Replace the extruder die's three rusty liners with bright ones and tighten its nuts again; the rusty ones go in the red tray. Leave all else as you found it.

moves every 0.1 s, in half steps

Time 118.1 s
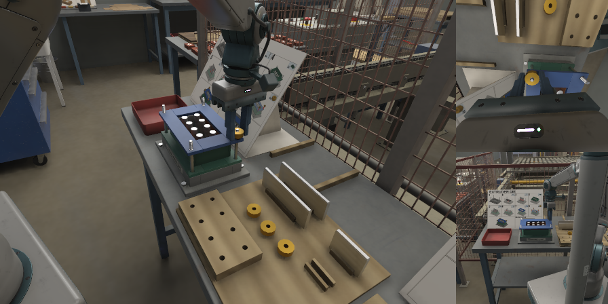C535 R506581381501600500427500432028e468488309

R499498501500370500500
R499498501500370503500
R499498501500372503500
R500498500500372503500
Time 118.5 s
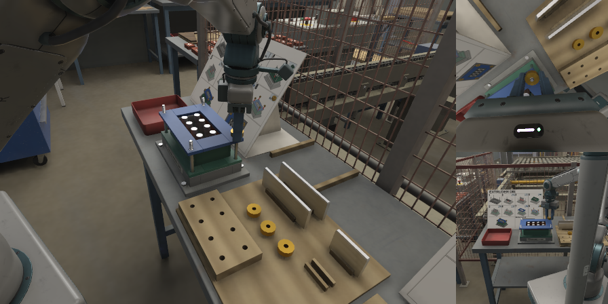C535 R506581382500600500507500400028e475494304

R500496500500380500500e535536475
R500496500500420500500
R500496500500466500500
hold
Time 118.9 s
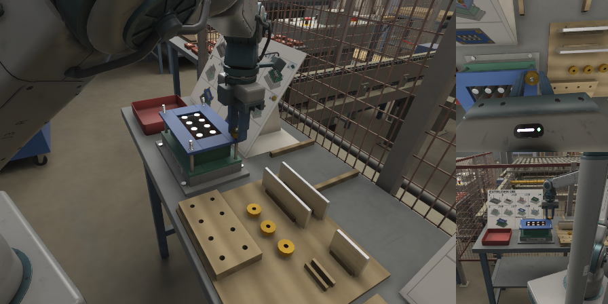C535 R506581382500600500551499414028e480499301

hold
R500498500500550500514
R500498500500598500511
R497498500500626500500
